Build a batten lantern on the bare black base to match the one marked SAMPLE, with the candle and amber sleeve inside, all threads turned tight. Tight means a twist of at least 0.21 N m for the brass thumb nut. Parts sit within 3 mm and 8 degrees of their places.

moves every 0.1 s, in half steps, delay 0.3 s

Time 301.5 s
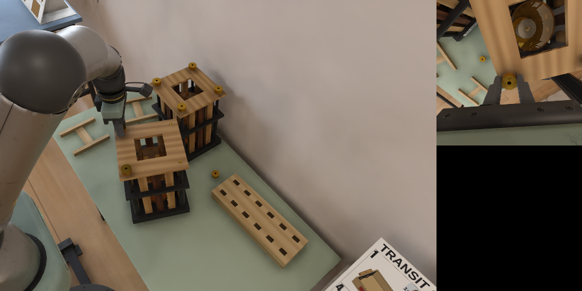C551 R444674405500600500487500401026e448562332

R498500502500606500500
R498500502500606500500
R498500502500608500500
R498500502500608500500
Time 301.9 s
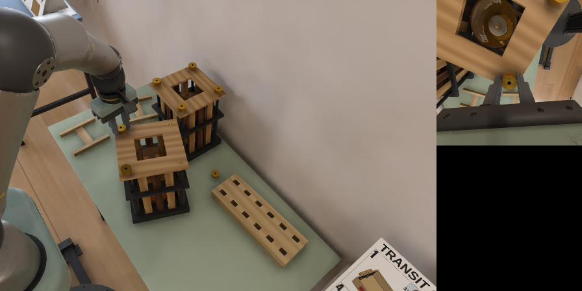C551 R444675405500600500419500442026e440558335

R498500502502608500500
R498500502502606500500
R498500502500606500500
R498500502500608500500
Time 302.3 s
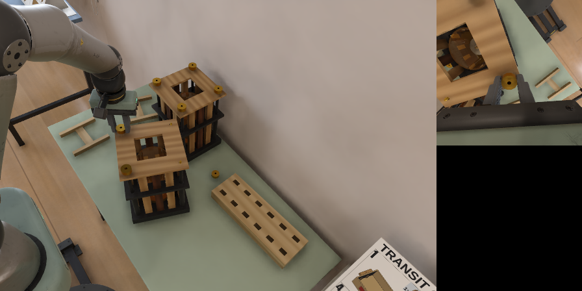C551 R444675405500600500402500521026e432556338

R498500502500608500500e483496507
R498500502500606500500
R498500502502606500500
R498500502502606500500
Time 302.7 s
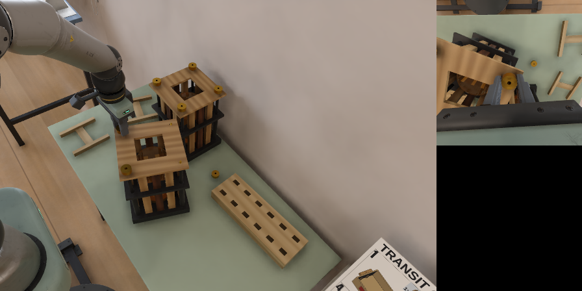C551 R444675405500600500449500586026e427554340

R498500502500608500500
R498500502500608502500
R498500502502606500500
R498500502502606500500
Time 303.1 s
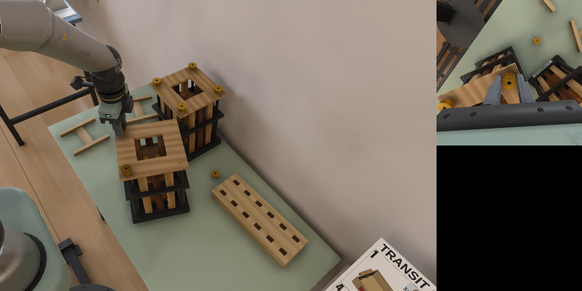C551 R444675405500600500528500596026e422554342

R498500502500608500500
R498500502500604500500
R498498500502590500500
R500498500502572500500
